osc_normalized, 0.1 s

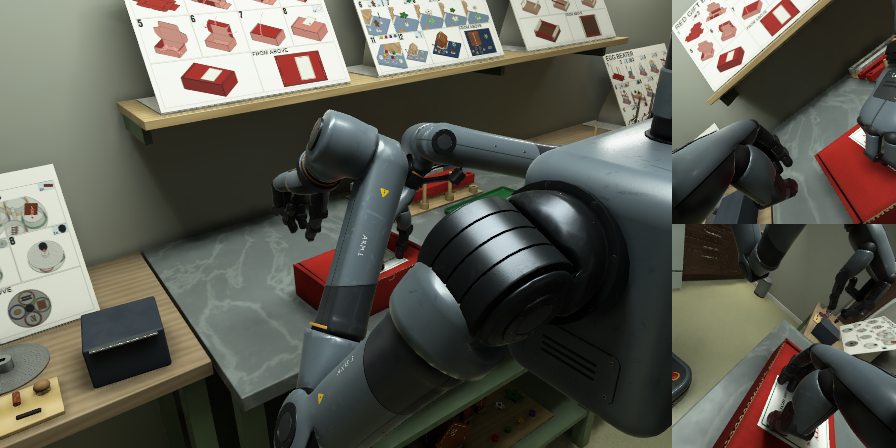R 503 0 84, 0 0 -100, -5 100 0, 37, tips 17 20 124, 26 74 125, 6 73 124, -13 40 66. L 504 171 197, 18 0 -98, -98 -5 -18, 16, tips 17 -30 124, 25 -63 125, 6 -63 124, -13 -40 66. Base. Camera -172 525 555, 77 -47 -42, -54 -84 -5

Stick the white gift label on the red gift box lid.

[0.000, 0.000, 0.000, 0.000, 0.000, 0.000, 0.22, 0.000, 0.000, 0.000, 0.000, 0.000, 0.000, 0.000, 0.000, 0.000, 0.000, 0.000, 0.000, 0.000, 0.000, 0.000, 0.000, 0.000, 0.000, 0.66, 0.000, 0.000, 0.000, 0.000, 0.000, 0.000, 0.000, 0.000, 0.000, 0.000, 0.000, 0.000, 0.000, 0.000, 0.000]
